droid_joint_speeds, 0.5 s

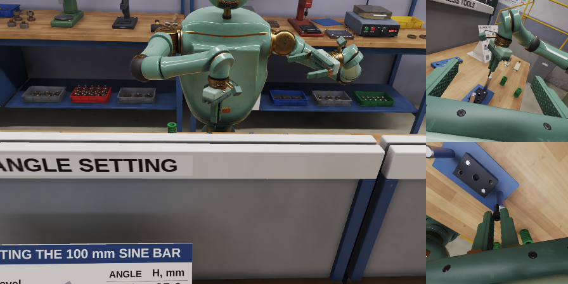R joints 96 19 -74 90 138 -136 -111, 496 -69 191, 0 -2 -100, 79 -61 1, 11. L joints 24 65 8 123 -63 61 -50, 423 225 350, 32 -94 -7, -93 -33 13, 110. Torso joints 308. Base. Camera 1631 -187 806, -84 8 -53, 7 100 4

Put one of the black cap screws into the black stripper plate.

[-0.39, -0.14, 0.09, -0.08, -0.47, 0.07, -0.32, 1.00, 0.00, 0.00, 0.01, 0.00, 0.00, 0.00, 0.00, 0.00, 0.000, 0.000, 0.000, 0.000]
